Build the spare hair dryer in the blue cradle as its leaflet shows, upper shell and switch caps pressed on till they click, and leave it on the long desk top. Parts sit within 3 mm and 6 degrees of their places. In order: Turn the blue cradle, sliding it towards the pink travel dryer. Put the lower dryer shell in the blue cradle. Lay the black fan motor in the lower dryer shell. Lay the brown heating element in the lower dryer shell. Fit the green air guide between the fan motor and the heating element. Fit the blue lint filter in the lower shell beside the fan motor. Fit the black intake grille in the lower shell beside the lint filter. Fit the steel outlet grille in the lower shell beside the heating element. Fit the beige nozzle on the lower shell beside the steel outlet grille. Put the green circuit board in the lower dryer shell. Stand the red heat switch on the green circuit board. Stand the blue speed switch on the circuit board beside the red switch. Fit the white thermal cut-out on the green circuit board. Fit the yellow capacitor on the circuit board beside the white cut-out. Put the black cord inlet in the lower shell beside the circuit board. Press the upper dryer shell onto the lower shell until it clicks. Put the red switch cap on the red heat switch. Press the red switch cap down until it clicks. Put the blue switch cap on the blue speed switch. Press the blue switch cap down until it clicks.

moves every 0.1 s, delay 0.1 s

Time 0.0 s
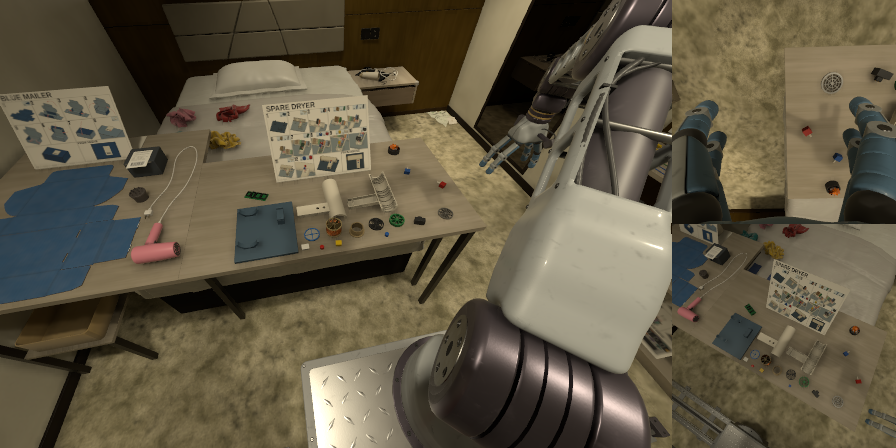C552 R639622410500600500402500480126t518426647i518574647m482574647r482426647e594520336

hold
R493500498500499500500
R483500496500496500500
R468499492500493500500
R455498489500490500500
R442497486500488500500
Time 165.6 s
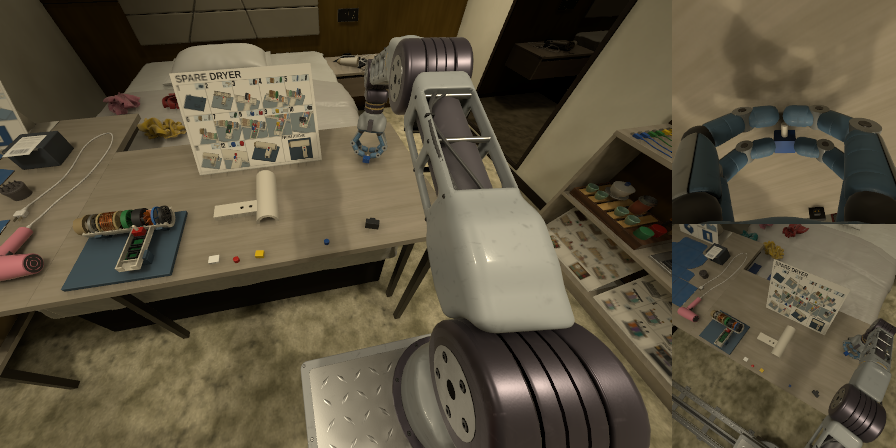C552 R531632435496598483596500473005t518488628i518509628m482517631r482483631e539539357

R486471485500481498500t500498502
R481481479499474496500i500502501m500496499r500503499
R478490475498470495500
R477495475497468496500m500496498r500504499
R476497475497468496500m500495498
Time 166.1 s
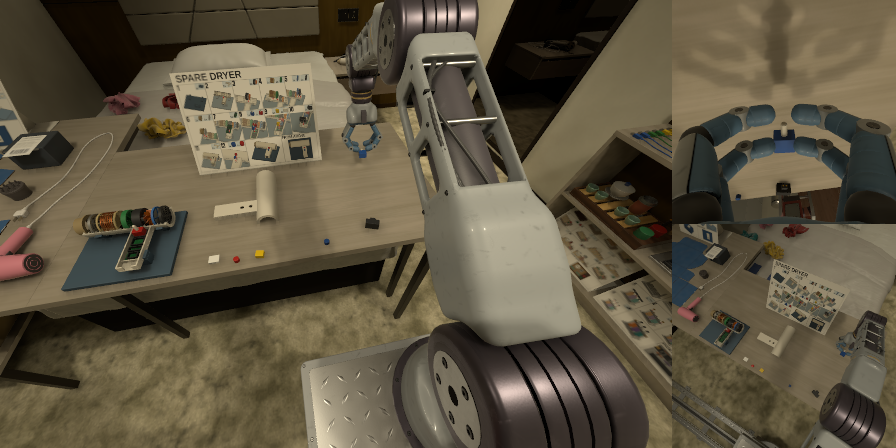C552 R521621425510598483598494520014t518485631i518515630m482517632r482483631e529522349

R476497475497469496500r500505498
R476497475496469496500m500495497
R477498476495468495500m500494497
R476497477495468495500r500506497
R476497477494469495500m500494497
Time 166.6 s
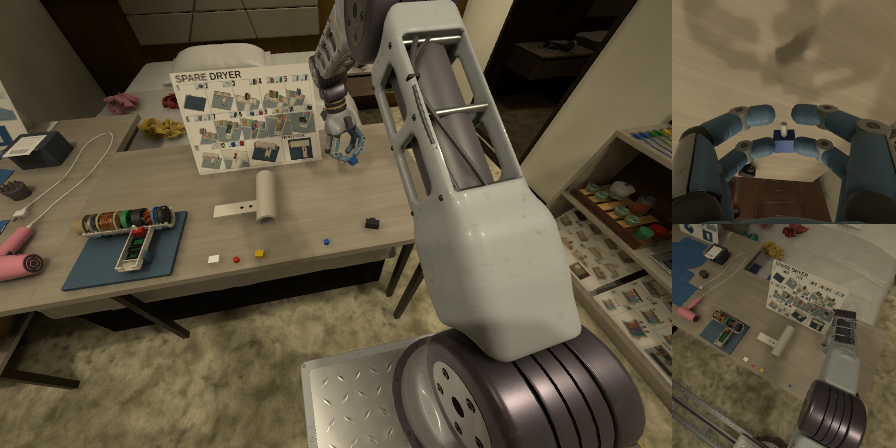C552 R511620413526596486574490566014t518485631i518515630m482517632r482483632e520515343

R476497477494469495500m500493496
R475498477494469495500r500507496
R475497477493469495500r500508496
R476498478492470494500m500492496
R476497479492470493500
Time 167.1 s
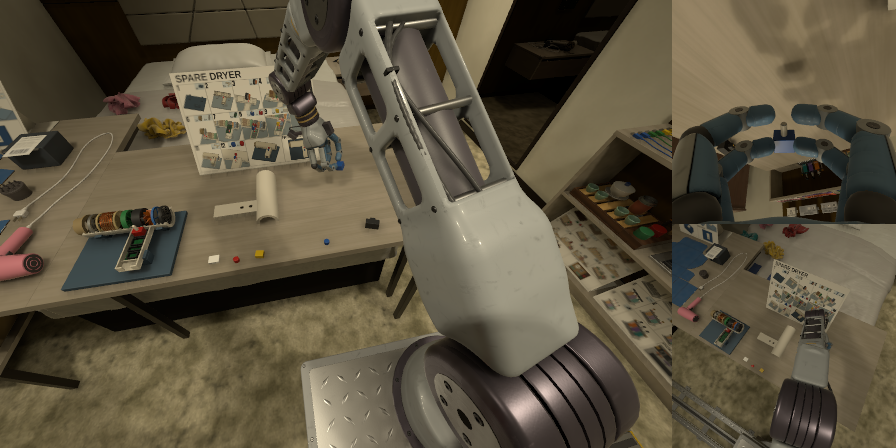C552 R498618401540591494526495596014t518485631i518515630m482517631r482483632e508509334

R475498479492470493500r500509495
R474497478492470493500
R475497479492470493500m500491495r500510495
R475497479491470492500
R475498480491471492500r500510494
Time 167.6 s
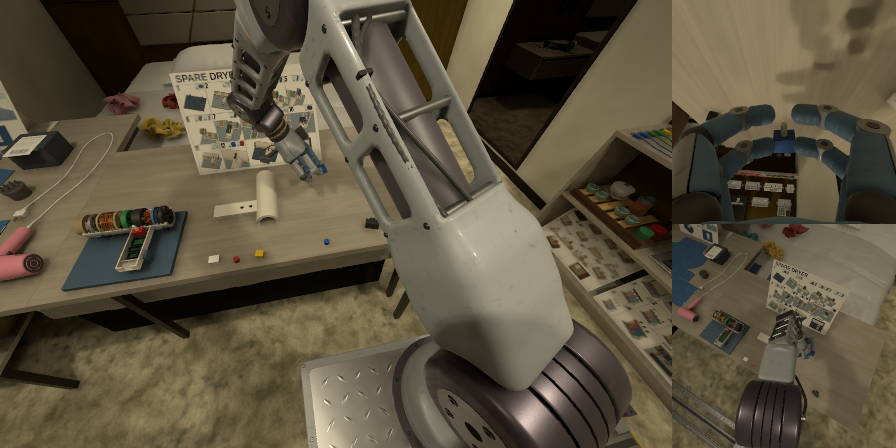C552 R485617390551586507471509595014t518485631i518515630m482517631r482483632e497505325

R474498480491471491500m500490495r500511494
R474498480490471490500m500490494
R474498481490471490500m500489494
R474498481490472490500r500512494
R474497481491472489500r500512493
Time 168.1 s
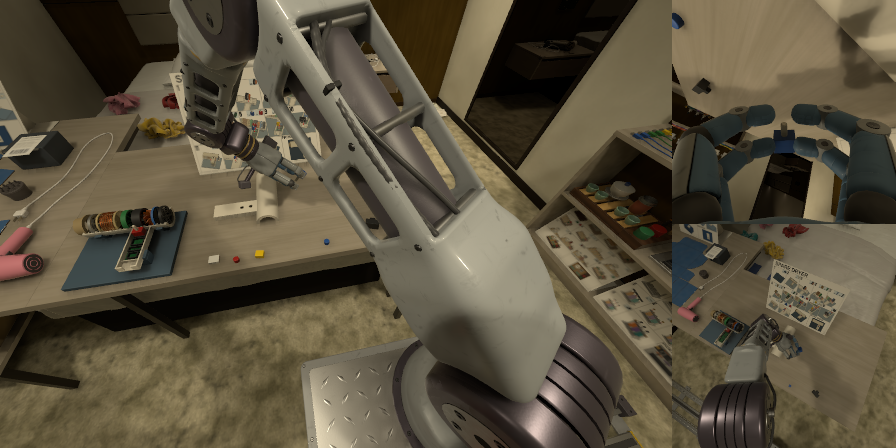C552 R472615381558579522431532565014t518485631i518515630m482517631r482483631e487504316

R473497481491472488500m500488494
R474498482490472487500m500488493r500513493
R473498483490472487500
R473498483491473487500m500487493
R473497482491473486500r500514492
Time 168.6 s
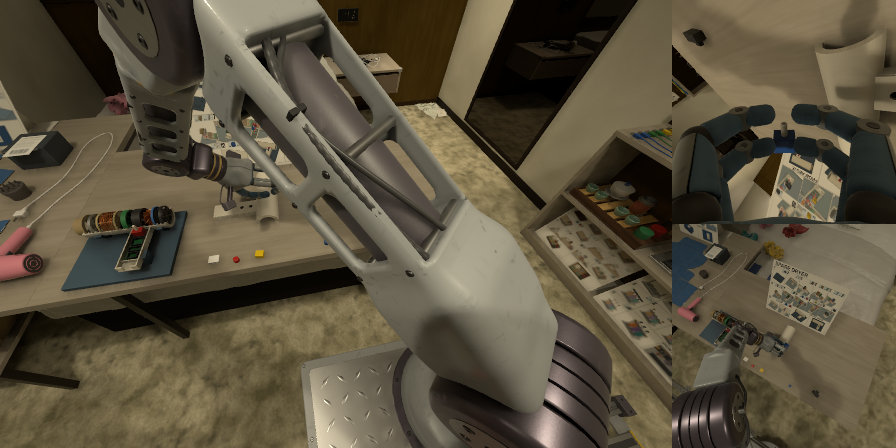C552 R458614371559571539420557517014t518485631i518515630m482517631r482483631e478504306

R473498483491473485500
R473498483491474484500m500486492
R473499484492474484500r500515492
R473498484492474484500
R473497484492474483500m500485491r500516491
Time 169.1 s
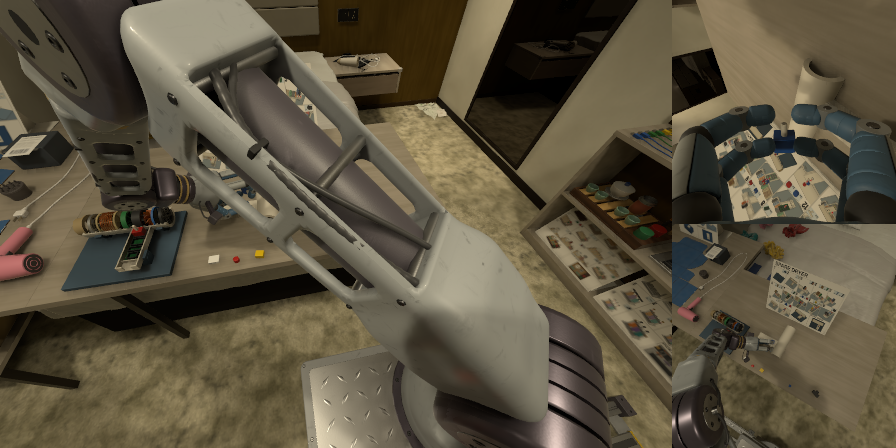C552 R444612363554562557442576472014t518485631i518515630m482517631r482483631e470506296

R472497485493474482500
R472498485494475482500
R472498485494475481500m500484491
R472498486494475481500r500517490
R471497486495475480500m500484490
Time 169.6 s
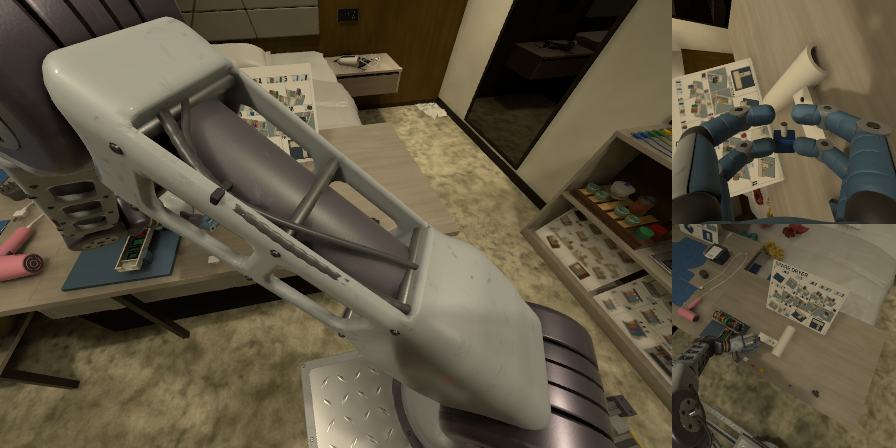C552 R429611356543554572489583445014t518485631i518515630m482517631r482483631e464508287

R471498487496476480500m500483490
R471498487496476479500r500518490
R471498487497476479500r500518489
R471497487498476479500m500482489
R471498488498476478500r500519489
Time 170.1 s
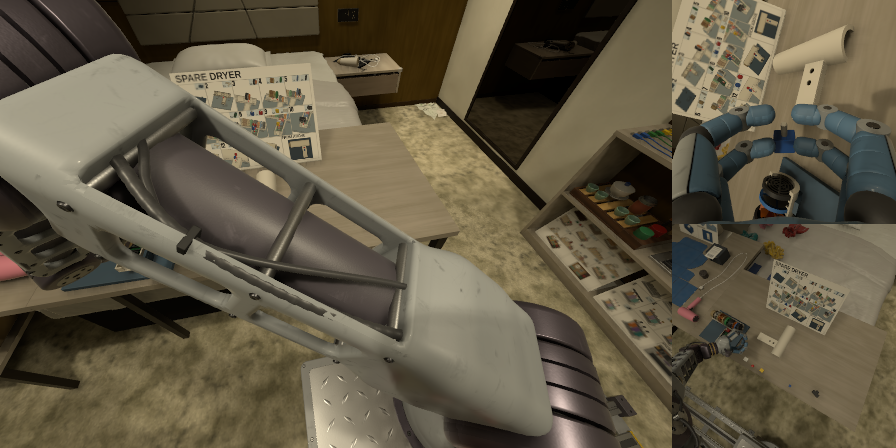C552 R412609348526546585549570448014t518485631i518515630m482517631r482483631e459512278

R470497488499477478500
R470498488500477478500
R470498489501477478500m500481488r500520488
R470498490502477477500
R469497490503477477500
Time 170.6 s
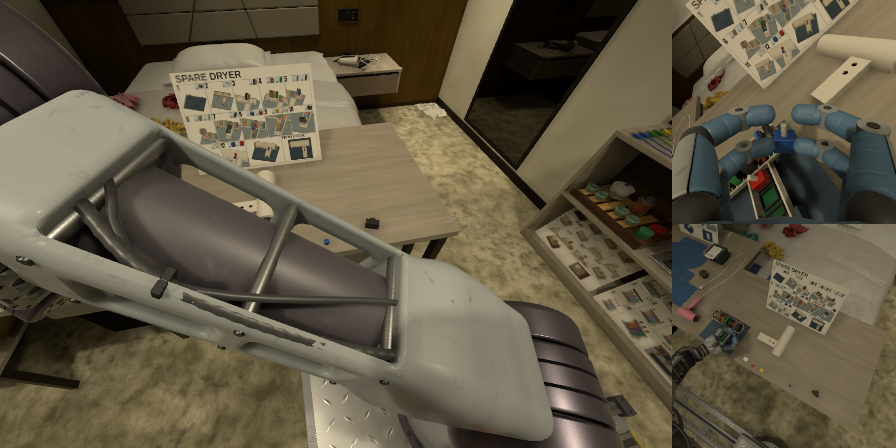C552 R395608342506539592589541477014t518485631i518515630m482517631r482483631e456514272

R470497491504478477500m500480488
R470499490504478478500r500521487
R472506491505480480500m500480487
R476515493505483483500m500479487
R485523497503489489500
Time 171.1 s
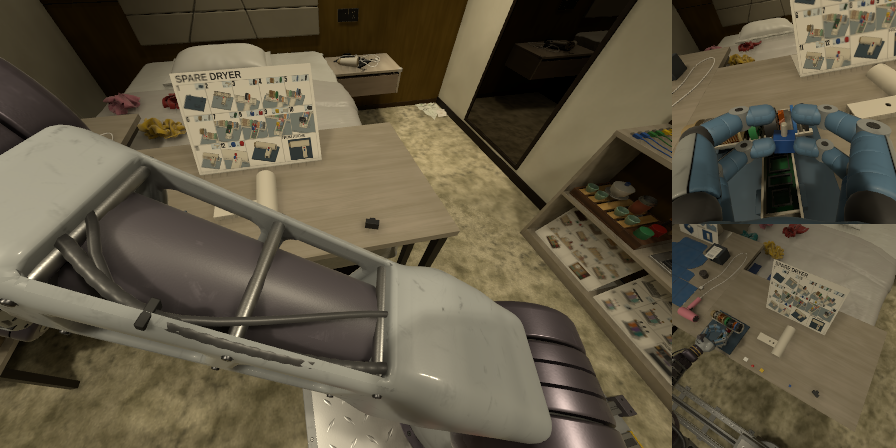C552 R381609338487534593599507511014t518485631i518515630m482517631r482483631e454517269

R494523498501495495500r500522486
R498515500m500479486
Rm500478486
R500500500r500523486
Rr500523485
Rm500478485
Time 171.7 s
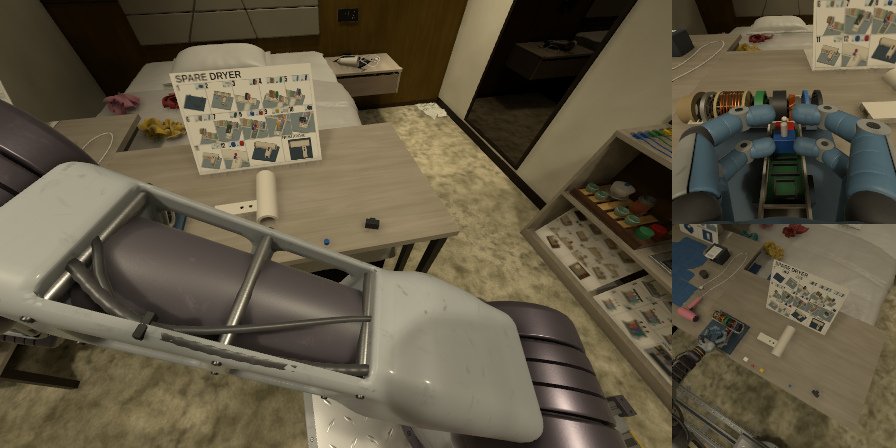C552 R378616337483533593598500518014t518485631i518515630m482517631r482483631e450524269

R500500500501500500500m500477485
R500500499502500501500r500524485
R500501498503501501500r500524484
R500502499m500476484
R500504500501500500500
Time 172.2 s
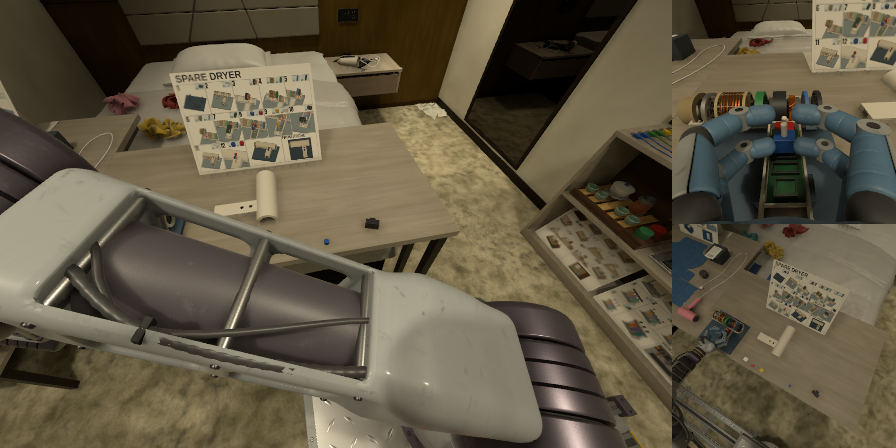C552 R378616337483530594598500518014t518485631i518515630m482517631r482483631e450525269

Rr500525484
R500502501m500476483r500525483
R500501501m500475483
R500502501501500500500
R500502499504500501500
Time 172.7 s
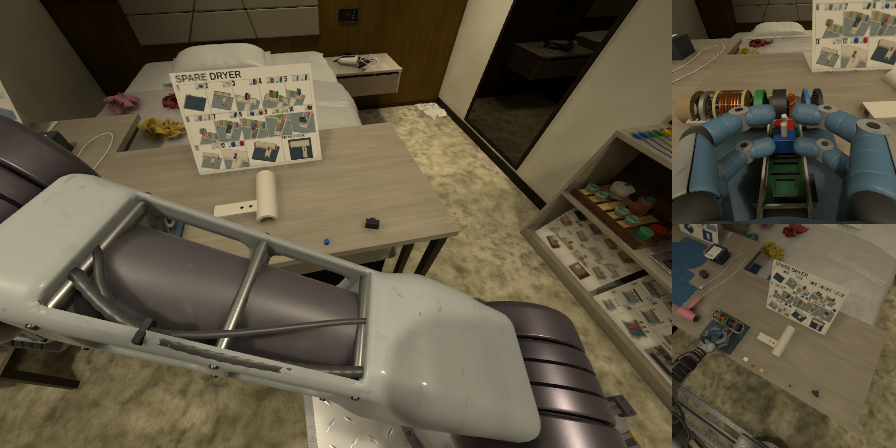C552 R378618338483529594598500518014t518485631i518515630m482517631r482483631e449526269

R500502497507500501500m500475482r500526482
R501502496509500502500m500474482
R501503497509500502500
R500503498506500501500
R500502499m500474481r500527481
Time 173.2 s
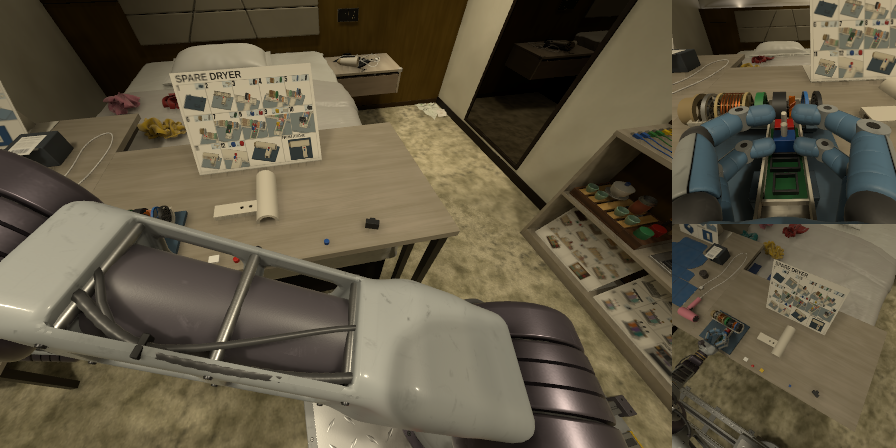C552 R378619336482517597598500518014t518485631i518515630m482517631r482483631e446532268

R500501500
Rm500473481
hold
Rm500473480r500527480
Rt500498500i500502500m500499499r500500499
Rt500495500i500505500m500503499r500497499
Rt500492500i500509500m500508499r500492499
Rt500490501i500511500m500513499r500487499
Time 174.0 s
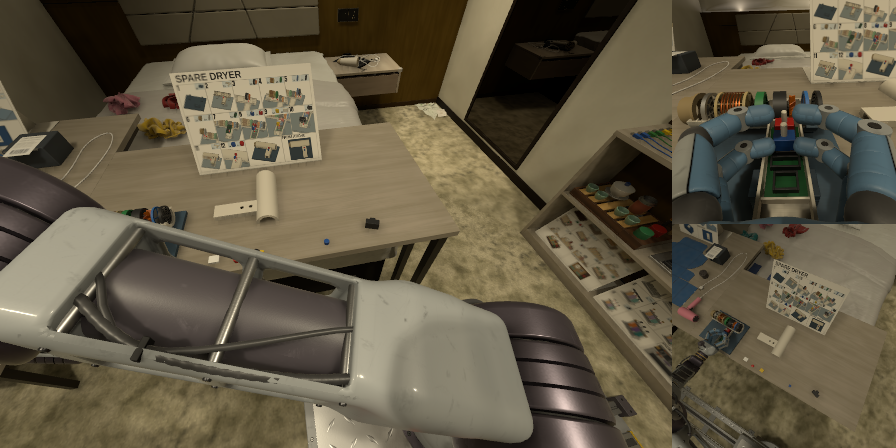C552 R378619336482516597598500518019t518482631i518517631m482518630r482482630e446533268

Rt500489500i500512500m500512500r500488500
Rt500489502i500512503m500511503r500489503
Rt500489507i500512508m500510508r500490508
Rt500490511i500512512m500511512r500489512
Rt500490513i500511513m500510513r500490513
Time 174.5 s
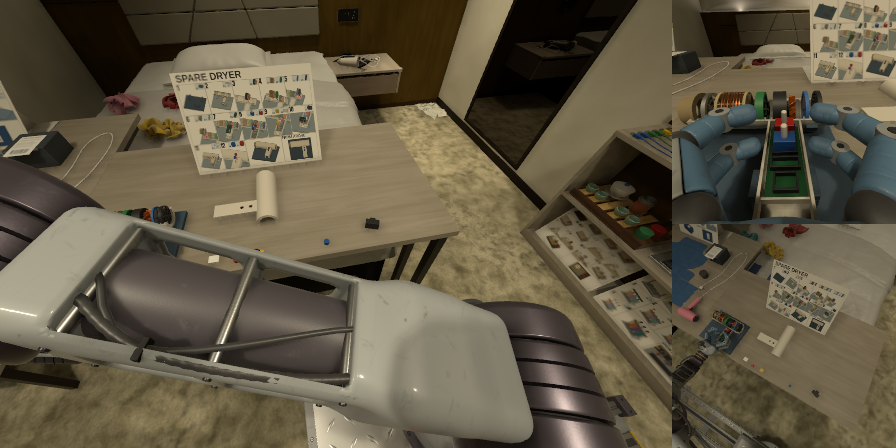C552 R378619336482516597598500518050t518467634i518533634m482533633r482466633e446533268

Rt500490508i500511508m500511509r500490509
Rt500490504i500510504m500510504r500490504
Rt500489501i500510501m500511501r500489501
Rt500487500i500511500m500511500r500489500
Rt500487499i500512500m500512500r500488500
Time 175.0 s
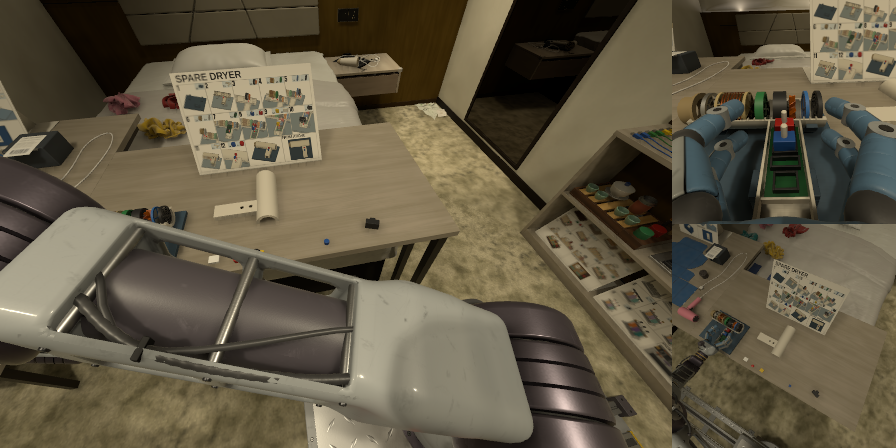C552 R378619336482516597598500518087t519449647i518552647m482552646r482448646e446533268

Rt500488500i500512500m500512500r500488500
Rt500488500i500512500m500512500r500488500
Rt500489500i500511500m500511500r500489500
Rt500491500i500509500m500509500r500491500
hold
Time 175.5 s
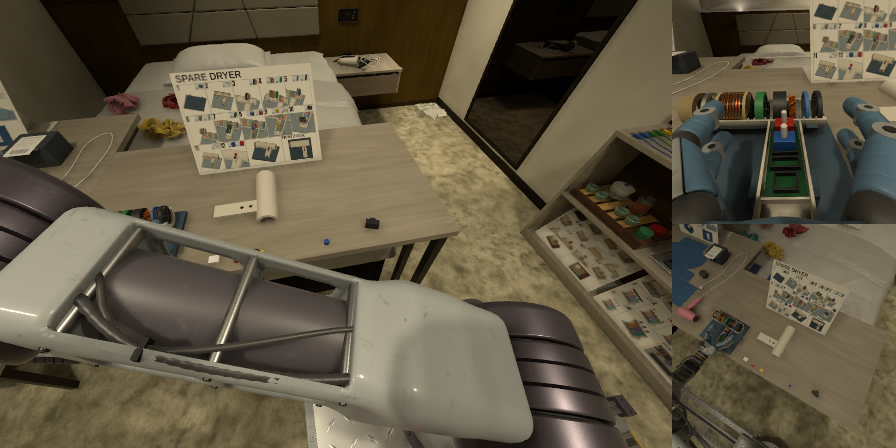C552 R378619336482516597598500518126t519429647i518571646m482571646r482430646e446533268

hold
R501490500t500505500i500498500m500498500r500503500
R502480499499502502500t500510500i500494500m500494500r500506500
R505476498494507506500t500512500i500491500m500491500r500509500
R510481497489512510500t500510500i500490500m500490500r500510500
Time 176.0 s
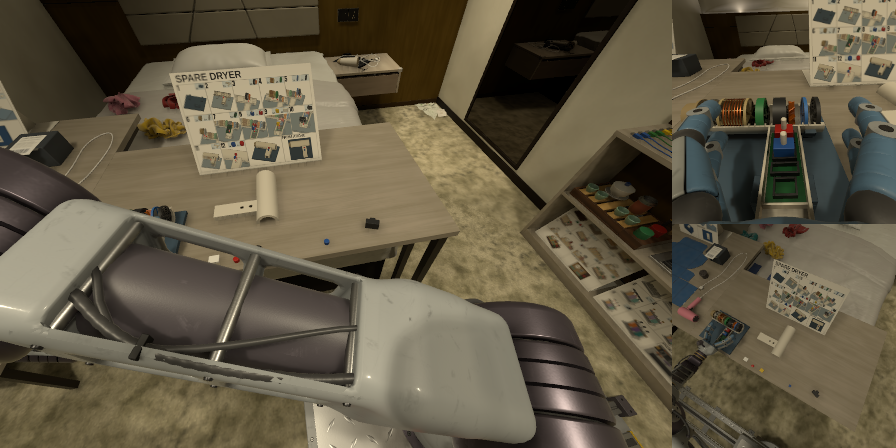C552 R379615336483516597599501517125t519431647i518571647m482571647r482429647e447530267

R514487496486516514500t500507500i500489500m500489500r500511500
R516494496484519517500t500505500i500489500m500489500r500511500
R516498496484521518500t500504500i500489500m500489500r500511500
R516498496485522518500t500505500i500489500m500489500r500511500
R516499497486523518500t500506500i500489499m500488499r500511499
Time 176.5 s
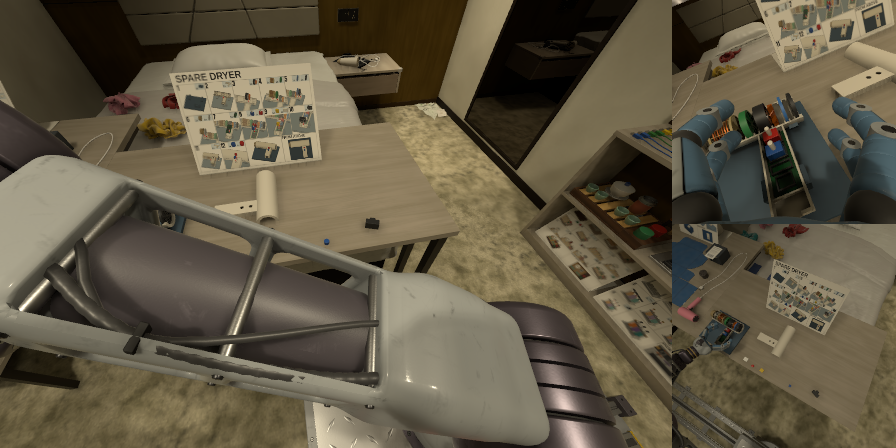C552 R386610334504538592595527485096t519443647i518555647m482555647r482445647e452520267

R516499497487523519500t500507500i500488495m500488495r500512494
R516499497488524519500t500508499i500488490m500488490r500512489
R516498496489524518500t500508499i500489487m500489487r500511487
R516499497489524517500t500509495i500490488m500490488r500510489
R516498497490525518500t500509492i500490493m500490493r500510494
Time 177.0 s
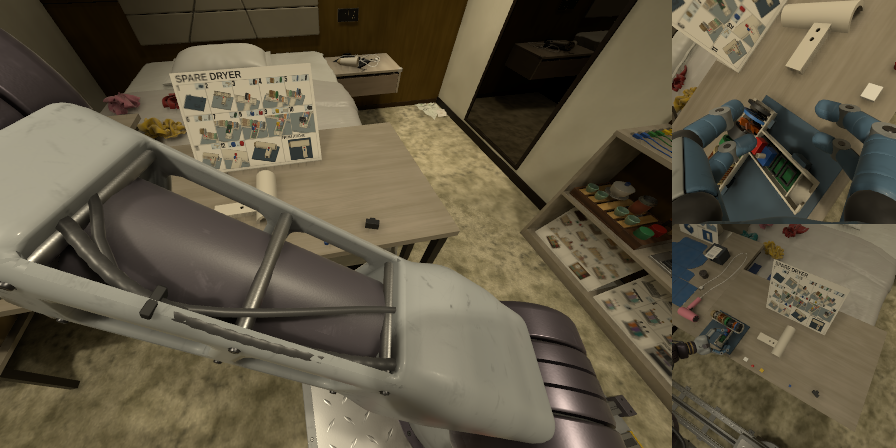C552 R396610331523564573562548438063t519455646i518534636m482534635r482466635e457512272

R516499498491526518500t500509488i500491497m500491497r500509497
R517499498492526517500t500509488i500497499m500497499r500503499
R517500497492526516500t500510492i500496500m500496500r500504500
R516499497493526516500t500508496r500502500
R516499497493527516500t500507499
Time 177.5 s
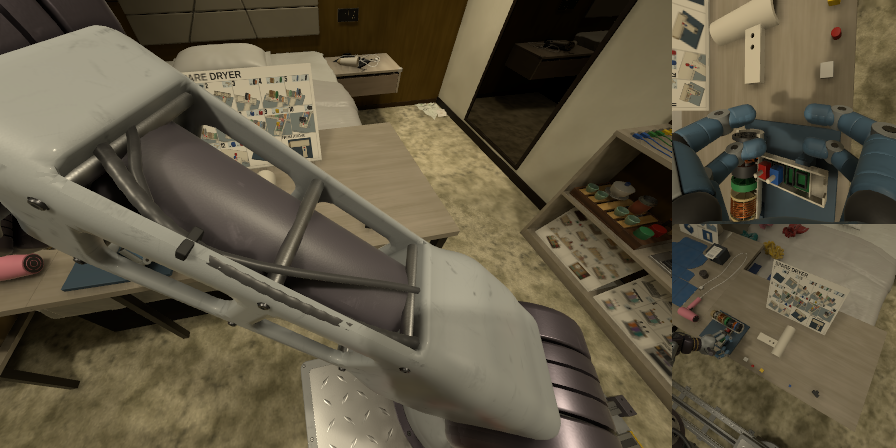C552 R404610329529581552516549414041t518469631i518526631m482526631r482474631e462506277

R517499497493527516500t500495503i500498499m500498499r500502499
R517499497494528515500t500503500i500499500m500499500r500501500
R516500497494528514500
R516500497495528514500
R517499497495528514500
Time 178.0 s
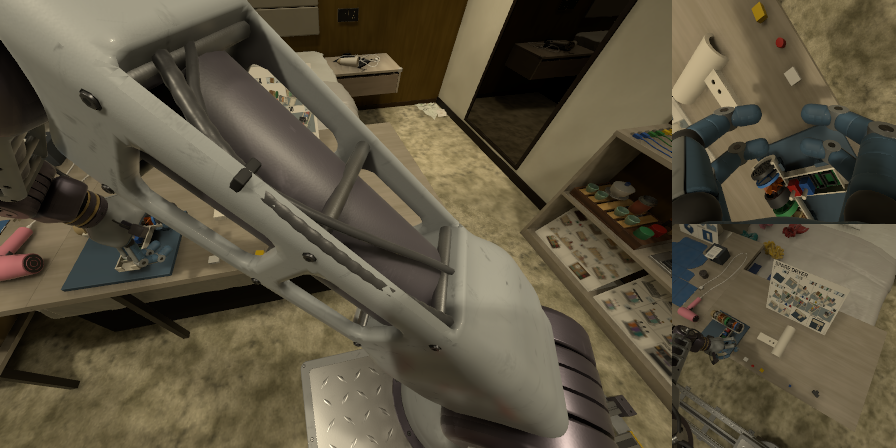C552 R412610327524593529460536416033t518475631i518523631m482523631r482477630e471498282

R517499497495528513500m500501500
R517501497495529513500
R516506496495529513500
R516514497495528512500
R514530498495525510500
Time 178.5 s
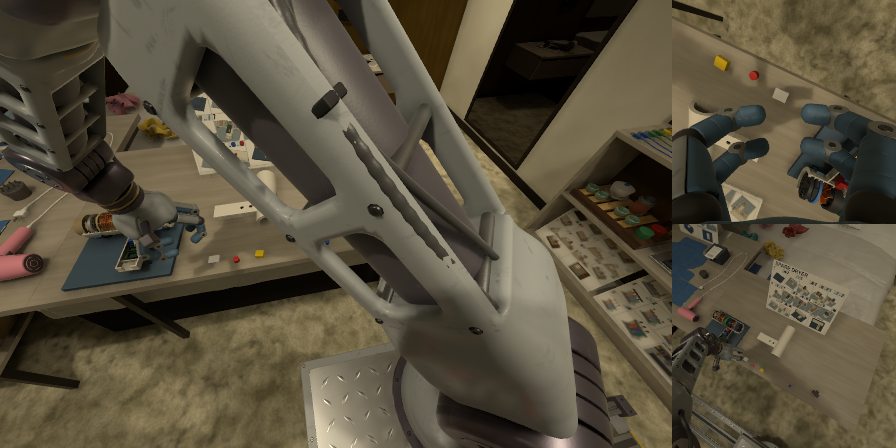C552 R420611325511599511417515447031t518477630i518523631m482524631r482477631e481490285

R512542498496522509500
R509541498498515506500
R506530498499509503500
R502516499499504502500
hold
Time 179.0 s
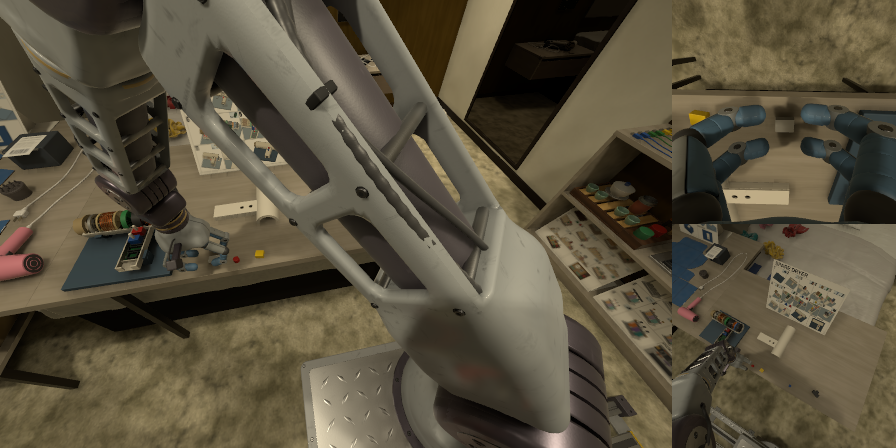C552 R426628324500600504403501477031t518477630i518523631m482524631r482477631e480493291

hold
R499503501
R499506502
R499510502500501500500
R499511501
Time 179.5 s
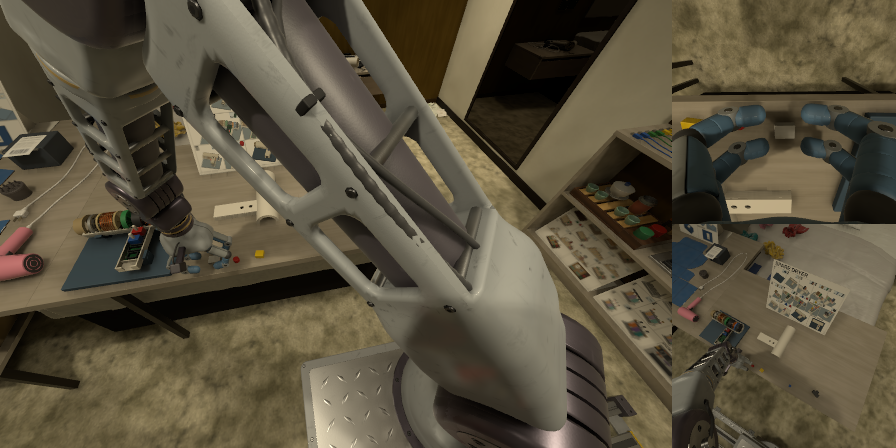C552 R425630324499600503402500478031t518477630i518523631m482524631r482477631e479495292

R499512501
R499511501
R500510500
R500508500t500502500i500498500m500498500r500502500
R500505500t500505500i500495500m500495500r500505500
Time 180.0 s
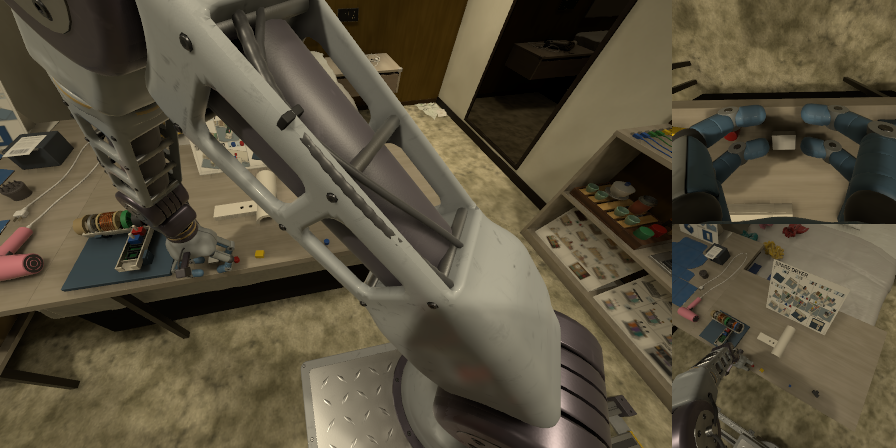C552 R425637324499600503402500479031t518477630i518523631m482524631r482477631e476499294

R500503500i500495500m500495500
Ri500495500m500495500r500505500
R500501500t500502500i500495500m500495500r500505500
Rt500502500i500496500m500500499r500499500
Rt500503500m500500499r500499500
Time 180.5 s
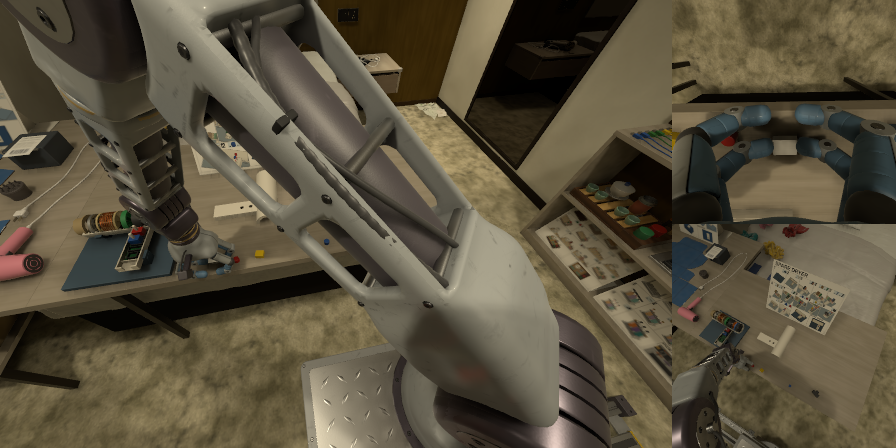C552 R425638324499600503402500479019t518482631i518517631m482519631r482482631e475499294

Rt500503500
Rt500500499i500497498m500495498r500505498
R500500500t500501498i500495497m500493498r500507497
Ri500495498m500493498r500508498
Rm500493498r500507498
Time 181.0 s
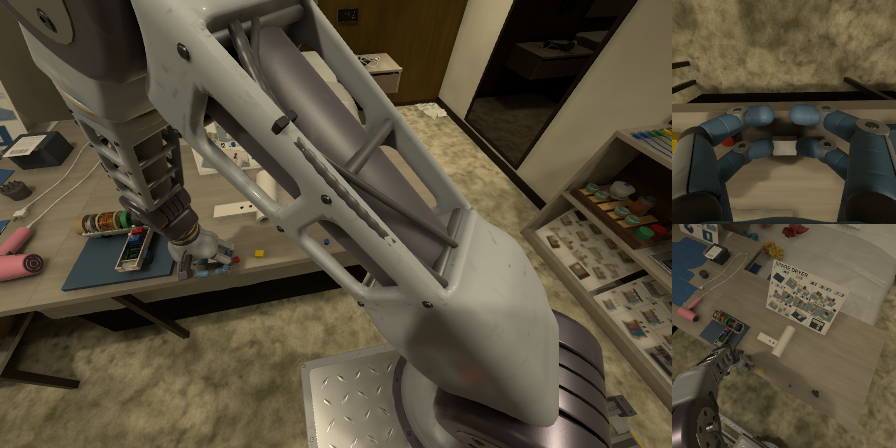C552 R425638324499600503402500479011t518484629i518512629m482518630r482482630e475499294

hold
Rt500501500i500498499r500507497
Ri500498499m500492497r500508497
R500500500t500499502i500506502m500497500r500502500
R500494500i500507503r500503500
R500486500500499499500m500496500
R498474500500497498500
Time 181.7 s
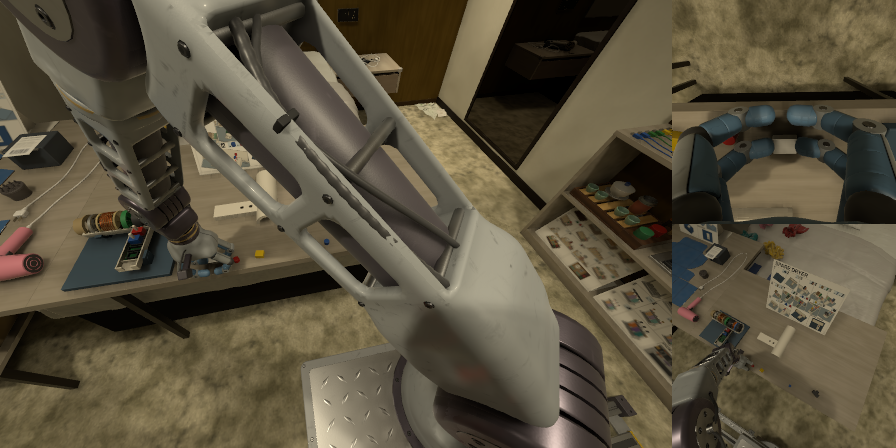C552 R425636324499600503402500479013t518485630i518514630m482518631r482482631e477497293

R496466501501493497500m500495499r500504499
R492469501502485495500
R488478501503477491500r500505498
R484487502504472489500m500495498
R484492502504471488500r500506497
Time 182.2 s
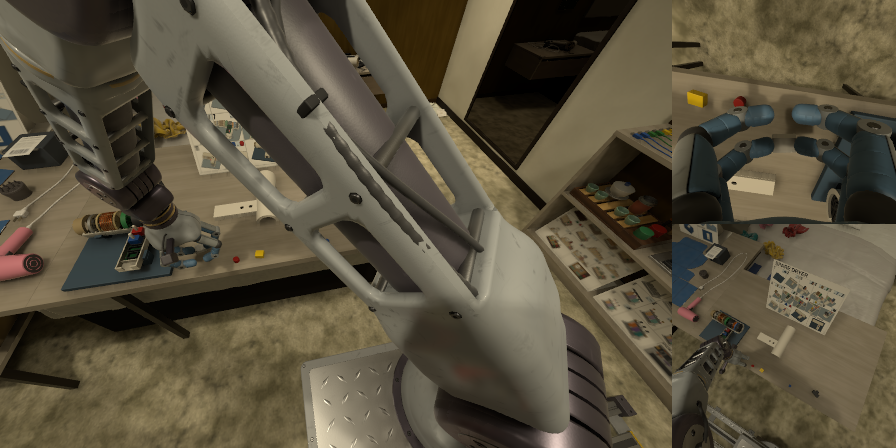C552 R422623325506600507409508459015t518484631i518515631m482517632r482482632e479494289

R484496502504471488500m500494497
R484495502504471488500r500507497
R484495502505472487500r500507496
R484495502505472487500m500493496
R485495501505472486500r500508496
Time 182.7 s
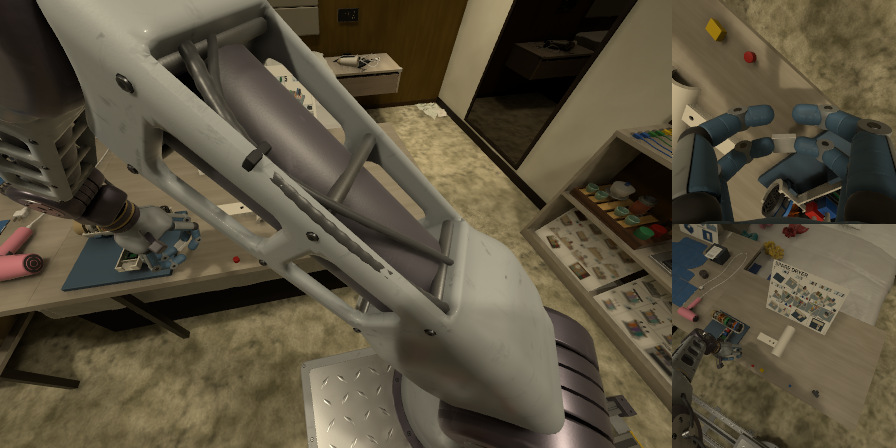C552 R414619326520596521445529421015t518484631i518515631m482518632r482482632e470500285

R485495501505472486500r500508496
R484496502506473486500m500492495
R484495502506473486500r500509495
R484495501507473485500m500491495
R485495501507473484500m500491495
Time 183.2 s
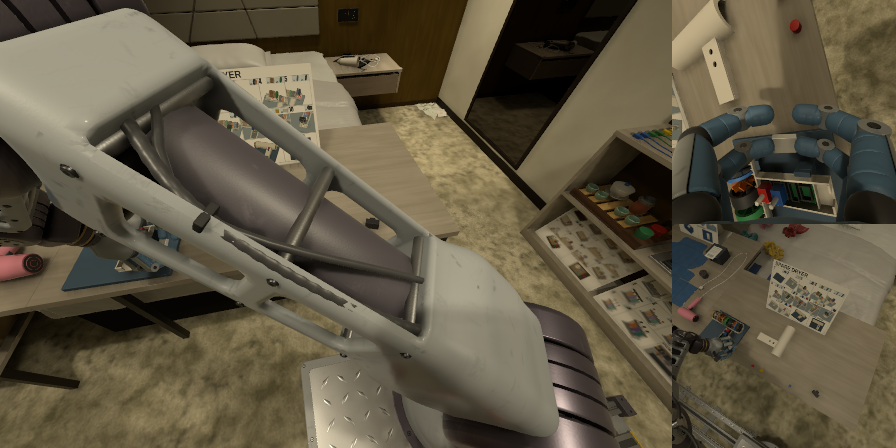C552 R406616328528585544504545411015t518484631i518515631m482518631r482482631e461508278

R484496501508474484500m500490495r500510495
R485495502508475484500
R484495501509475484500m500490494r500510494
R485495502510475483500m500489494r500511494
R484495501510475483500
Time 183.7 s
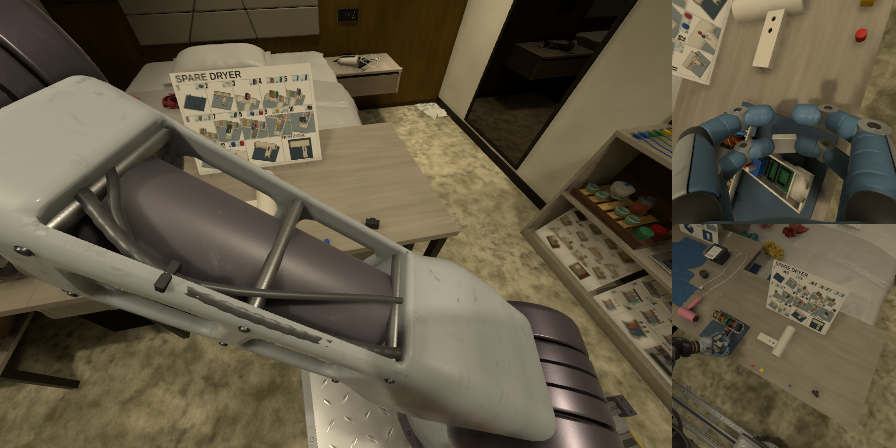C552 R397613329524569568556547432015t518484631i518515631m482518631r482482631e456513271

R485496502511476483500m500488494
R485495501512477483500r500512494
R485495502513477482500m500488493
R484495502514477482500m500487493r500512493
R484496502515478483500r500513493
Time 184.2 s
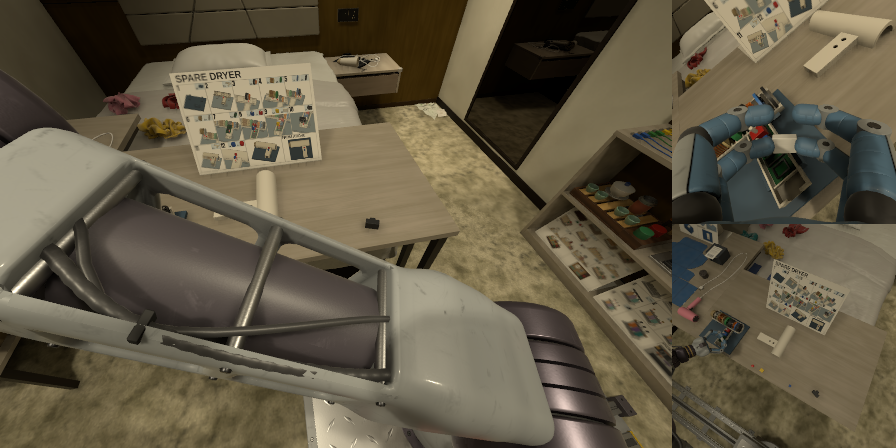C552 R390610331511549586588535469015t518484631i518515631m482518631r482482631e454517267

R484496502516479483500m500486493
R485497502516479483500
R486505502515482486500m500486492
R489514502513485489500m500485492r500514492
R493522502509491493500
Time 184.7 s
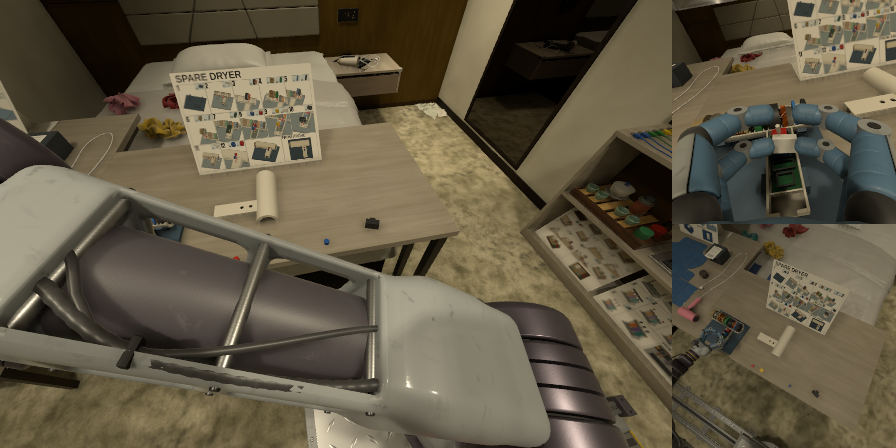C552 R381609332488524596599509510015t518484631i518515631m482518631r482482631e451522265

R498522501
R499515500m500484491r500515492
hold
R500500500r500515491
Rm500483491r500516491
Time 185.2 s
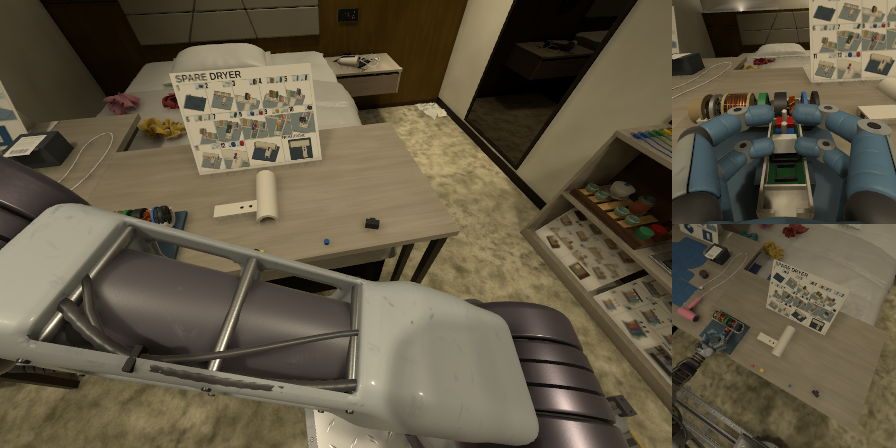C552 R379617333481517597598501519015t518484631i518515631m482518631r482482631e447530265

hold
R500501500499501500500m500482490
R500503499498502501500r500517491
R500503499498502501500r500517490
R500503500
R500503501501500500500m500481489r500518490
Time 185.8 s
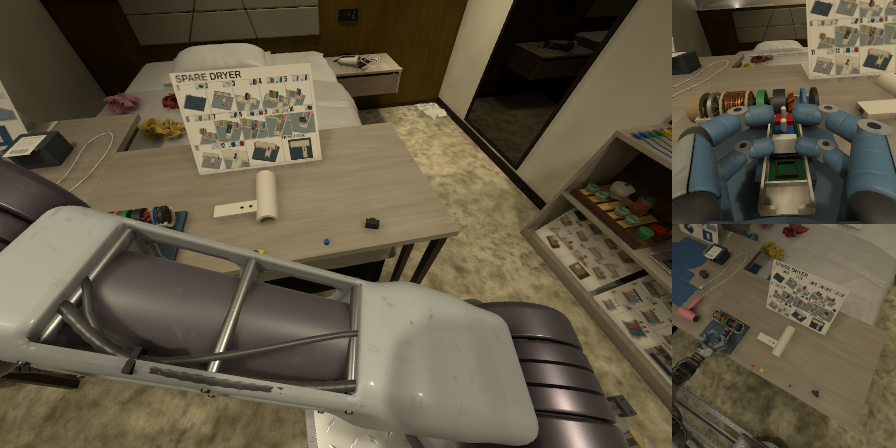C552 R379618332483519597599503516015t518484631i518515631m482518631r482482631e447530265

R501503501502500500500
R501502500505500500500r500518489
R500503499508500500500m500480489
R500503497509500499500m500480488r500519489
R500502497508500499500
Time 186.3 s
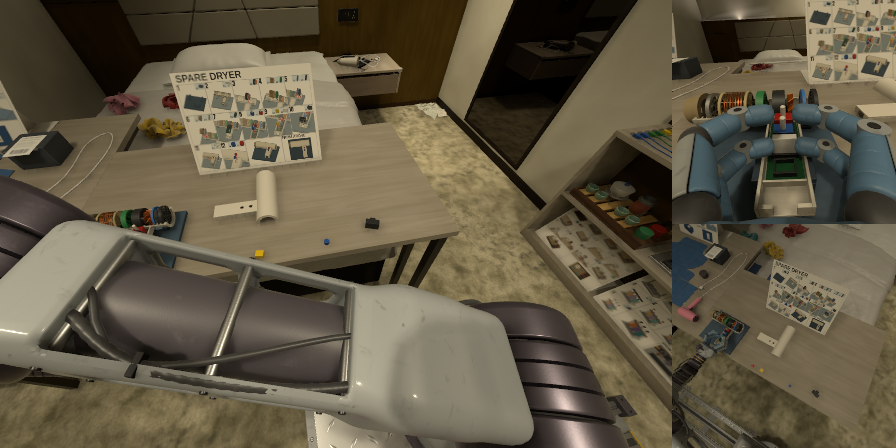C552 R379619332483510598599501517015t518484631i518515631m482518631r482482631e445536265

R500502498505500500500m500479488
R500502499502500500500r500520488
Rm500479487
Rm500478487
hold
Rr500521487
Rt500498500i500502500m500499499r500501499
Rt500495500i500506500m500503499r500497499
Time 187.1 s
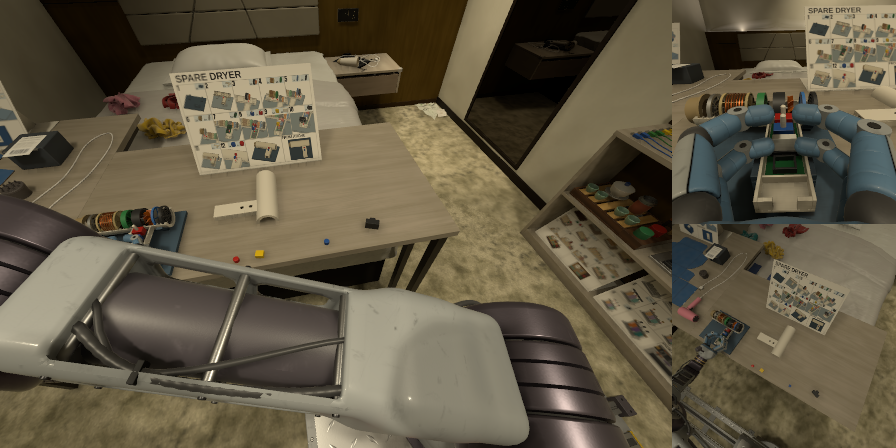C552 R379619332483505598599500517016t518484631i518516631m482518631r482482631e444538264

Rt500492501i500509500m500508499r500492499
Rt500490501i500511500m500513499r500487499
Rt500489501i500512500m500517499r500483499
Rt500489503i500512504m500519503r500481503
Rt500489507i500512508m500510507r500486507
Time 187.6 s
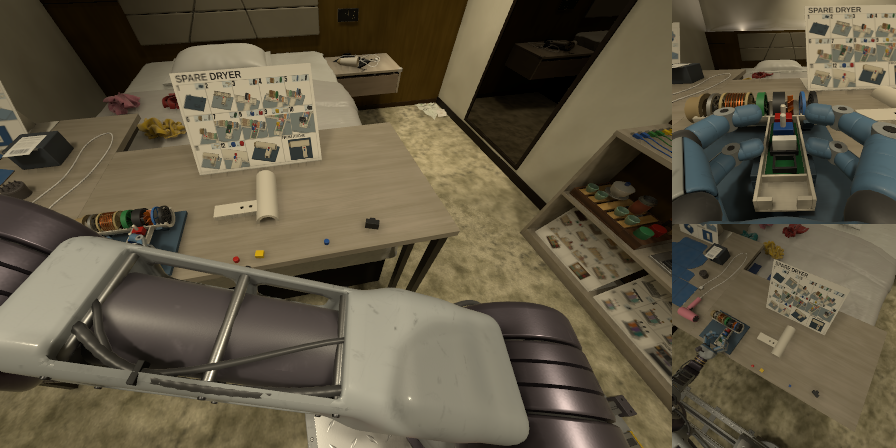C552 R379619332483506598599499517045t519469632i518530632m482535631r482466630e444538264

Rt500489511i500510511m500508513r500490513
Rt500489512i500507511m500506513r500494513
Rt500489508i500511508
Rt500489504i500512505m500509505r500493505
Rt500489501i500513502m500510502r500491502
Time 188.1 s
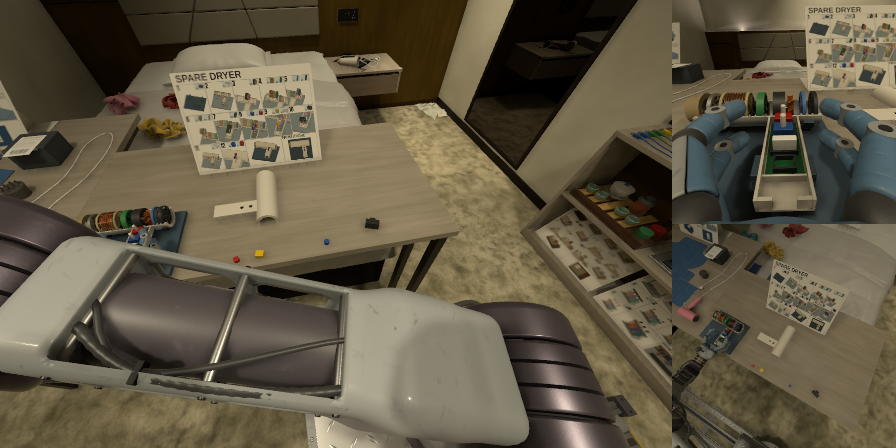C552 R379619332483505598599499517076t519454647i518545646m482546646r482453645e444538264

Rt500489500i500512501m500512501r500488501
Rt500489500i500512500m500512500r500488500
Rt500492500i500511500m500512500r500488500
Rt500492500i500511499m500512499r500488499
Rt500490500i500511499m500511499r500489499
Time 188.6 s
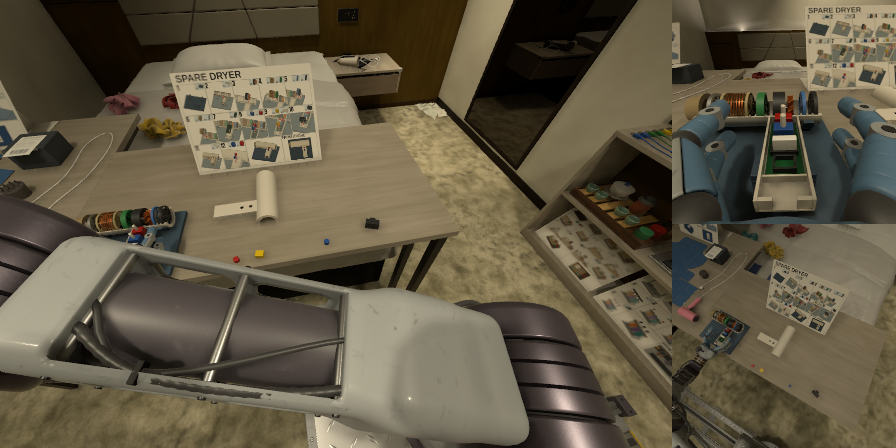C552 R379619332483505598599499517113t519436647i518565647m482566647r482434647e444538264

Rt500491500i500509500m500508500r500492500
Rm500505500
Rt500497499
Rt500502500i500498500m500499500r500502500
R500494500t500508500i500495500m500495500r500505500
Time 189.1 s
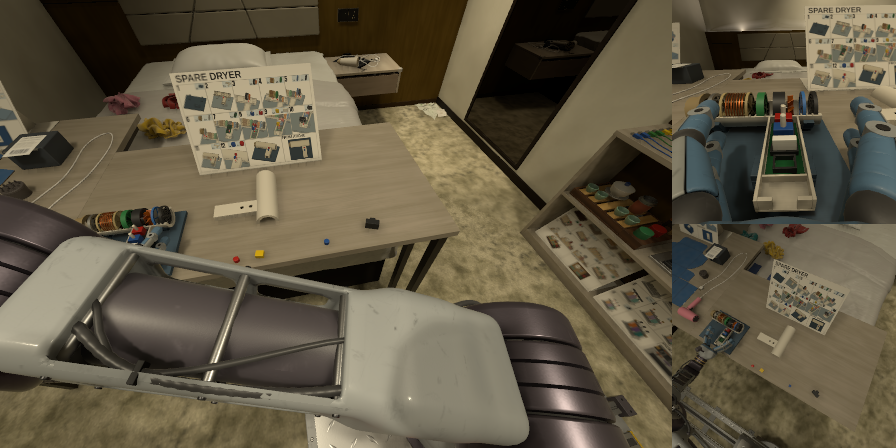C552 R379619332483505598599499517126t519427647i518575647m482574647r482426647e444538264

R500487500t500511500i500492500m500492500r500508500
R503477500498502500500t500510500i500490500m500490500r500510500
R507471500496505499500t500508500i500490500m500489500r500511500
R514469501491510499500t500505500i500489500m500489500r500511500
R521474501487514499500t500504500i500490500m500489500r500511500
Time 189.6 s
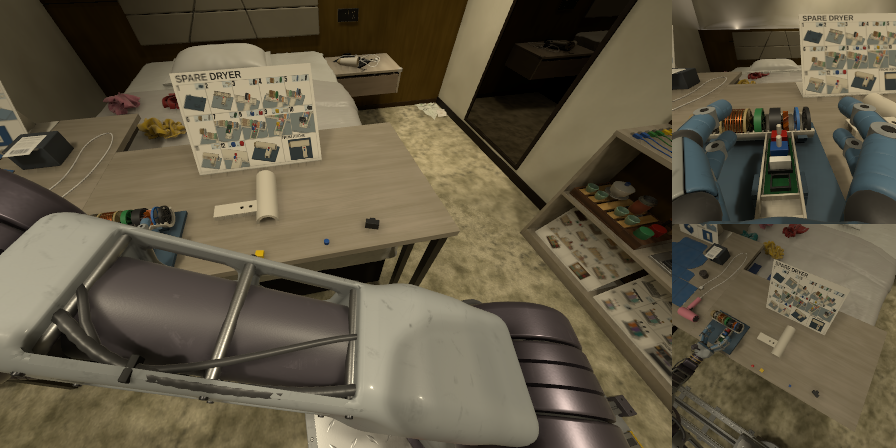C552 R383608332490512599600499510102t519442647i518560647m482559647r482441647e448527264

R526482501484517500500t500504500i500490500m500489500r500511500
R528492501483518501500t500505500i500489500m500489500r500511500
R528497502483519502500t500507499i500489498m500489496r500511496
R528499502483519503500t500508500i500489494m500489492r500511492
R528499502483518504500t500508500i500490490m500489488r500511488
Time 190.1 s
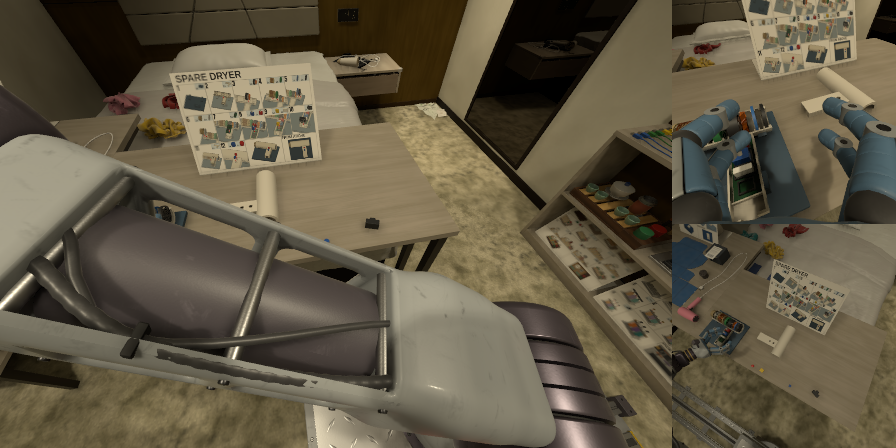C552 R398604332520540589598500478076t519451647i518543645m482541643r482459644e455515267

R528498502483518505500t500508496i500490486m500490487r500510487
R528498502484519506500t500508493i500490489m500490491r500510491
R528498502484519506500t500509489i500490493m500490495r500510495
R529499503485518508500t500509488i500490498m500490499r500510499
R529499503485518509500t500510491i500494500m500495500r500506500
